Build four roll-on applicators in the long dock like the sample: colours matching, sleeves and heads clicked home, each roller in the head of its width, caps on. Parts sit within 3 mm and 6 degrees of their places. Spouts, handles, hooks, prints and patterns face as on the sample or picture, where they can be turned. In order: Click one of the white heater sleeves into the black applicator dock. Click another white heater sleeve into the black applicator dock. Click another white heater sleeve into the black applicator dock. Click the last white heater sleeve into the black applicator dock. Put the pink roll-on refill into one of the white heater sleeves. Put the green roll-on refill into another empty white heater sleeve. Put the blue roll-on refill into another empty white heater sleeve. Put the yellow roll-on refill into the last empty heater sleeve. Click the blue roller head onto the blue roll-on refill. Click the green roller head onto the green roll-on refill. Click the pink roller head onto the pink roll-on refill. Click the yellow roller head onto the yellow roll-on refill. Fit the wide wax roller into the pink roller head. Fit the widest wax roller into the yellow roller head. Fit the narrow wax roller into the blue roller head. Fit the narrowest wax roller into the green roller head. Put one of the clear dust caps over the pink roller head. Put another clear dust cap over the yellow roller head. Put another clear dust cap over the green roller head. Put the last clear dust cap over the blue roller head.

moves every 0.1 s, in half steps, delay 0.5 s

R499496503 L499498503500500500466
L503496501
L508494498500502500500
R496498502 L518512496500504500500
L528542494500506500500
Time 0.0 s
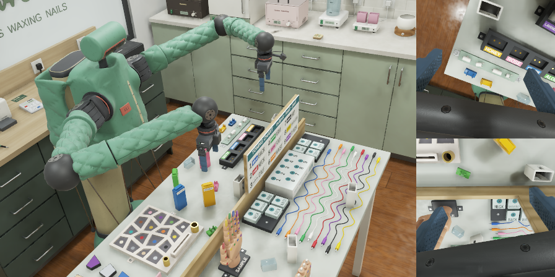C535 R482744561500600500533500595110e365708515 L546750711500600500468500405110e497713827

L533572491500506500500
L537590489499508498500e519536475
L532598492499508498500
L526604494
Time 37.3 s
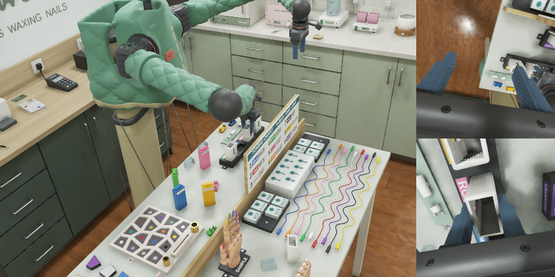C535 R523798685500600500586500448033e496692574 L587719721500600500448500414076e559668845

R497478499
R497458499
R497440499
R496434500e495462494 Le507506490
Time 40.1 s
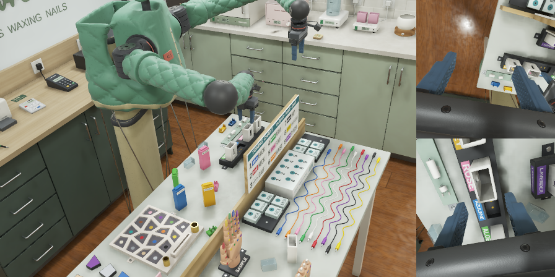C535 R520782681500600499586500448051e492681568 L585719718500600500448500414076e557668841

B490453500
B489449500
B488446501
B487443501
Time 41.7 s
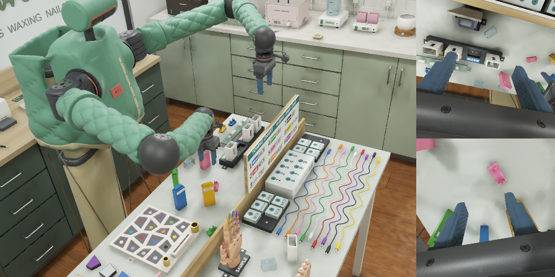C535 R474782605500600500586500449051e448681495 L538719641500600500449500414076e511668768

B485435501
B486437500
B487440500
B487442500
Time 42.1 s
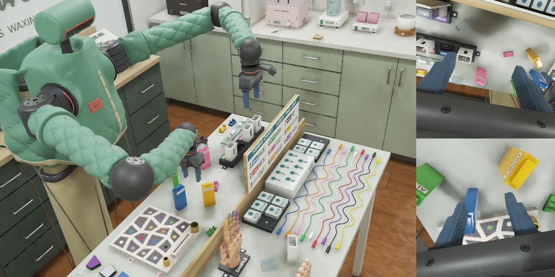C535 R458782579500600500586500449051e433681469 L523719616500600500449500414076e495668742

B488444501
B489448501
B489452500
B490456500
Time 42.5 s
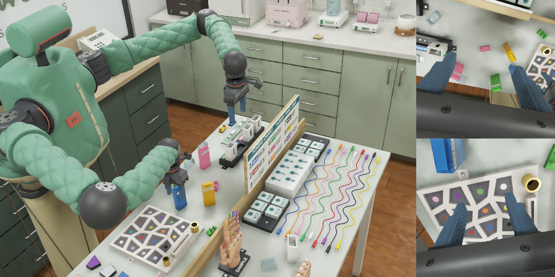C535 R444781555500600500586500449051e418681445 L508719592500600500449500414076e480668718

B491460500
B492465500
R499498503 B493469500
B495474501
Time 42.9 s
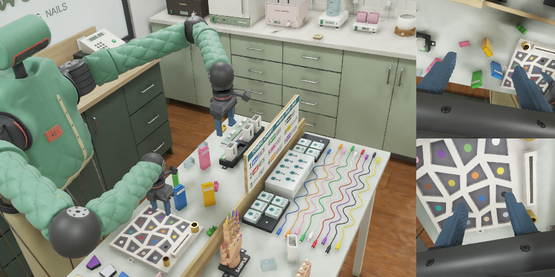C535 R432782535500600500586500449051e406681424 L496719572500600500449500414076e468668698

B496479500
B496484500
B497489500
B499494500
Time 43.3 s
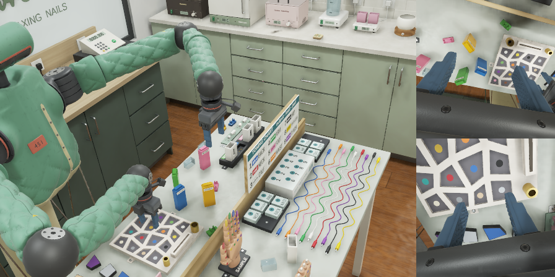C535 R423782521500600500586500449051e397681409 L487719558500600500449500414076e459668683

hold
hold
hold
hold
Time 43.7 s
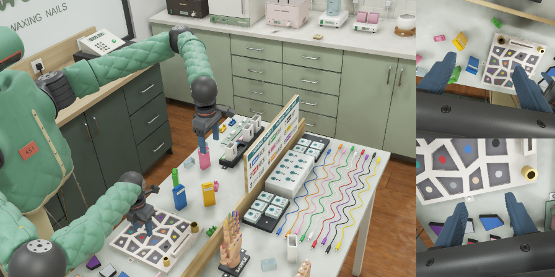C535 R419782514500600500586500449051e392681401 L483719550500600500449500414076e454668674

hold
hold
hold
hold
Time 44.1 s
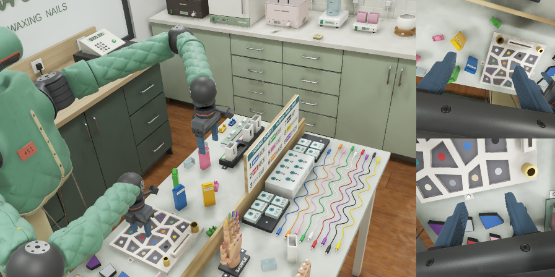C535 R419782513500600500586500449051e391681399 L483719550500600500449500414076e453668673

hold
L513500490500498500500e512494479
L529506478500494500500e520496462
L547524463500492500500
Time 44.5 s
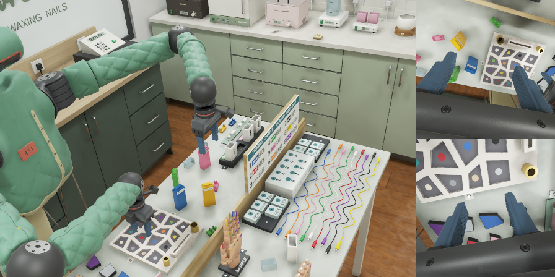C535 R418781513500600500586500449051e391681399 L483719550500600500449500414076e453668673

L559546455500490500500
L568552451500488500500
L569560450501486497500
L569564450501488497500e531534424
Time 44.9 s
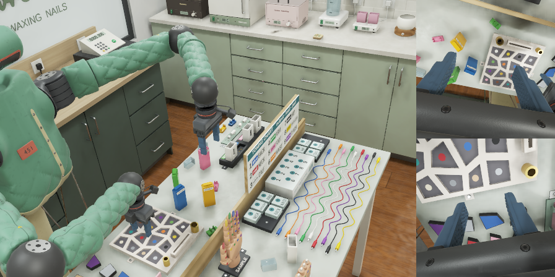C535 R419781513500600500586500449051e391681399 L485719549500600500450500413076e453668672

L568564451499488498500e529532420
L568564451499488498500e527536417
L568566451499488498500e526540413
L568566451499488498500
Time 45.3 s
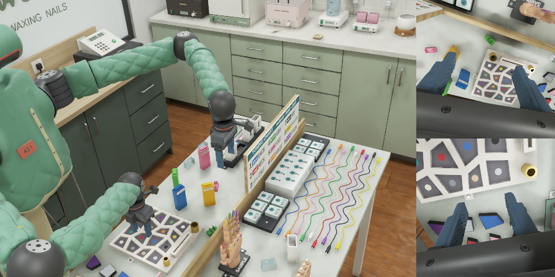C535 R419782513500600500586500449051e392680399 L499729540499600500457500409076e459671662

L568566451499488498500
L566568452499488498500
L565570454499488498500e513548404
L563572455499488498500e511548396
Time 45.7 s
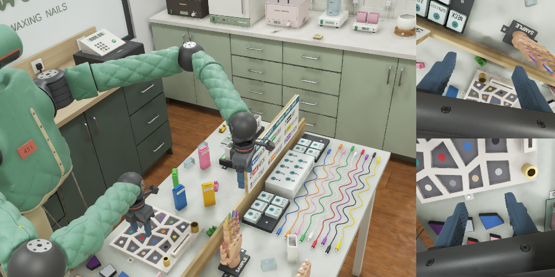C535 R419782513500600500586500449051e392680400 L514744529500600500466500406076e464677648

L561572456499488498500
L558578458501490497500
L556574463501492497500
L543572469499492498500
